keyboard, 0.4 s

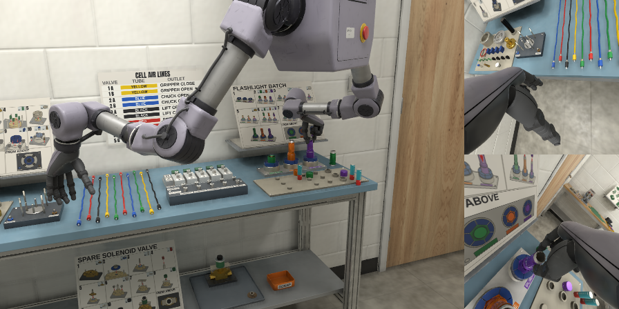R 338 416 1624, -1 100 0, 89 1 46, 10, tips 14 28 124, 22 63 125, 5 44 65, -12 41 57, -27 38 53. L -431 381 964, 32 93 -19, 78 -37 -51, 96, tips 15 12 123, 26 -105 124, 5 -106 125, -16 -106 122, -40 -102 103. Base. Camera 1402, -1 28 96, 100 3 0

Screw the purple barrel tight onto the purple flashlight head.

R> a1 e3 x10 thumb 0 -3 0 index 0 2 0 middle 0 1 -1 ring 0 1 -1 little 0 1 -1
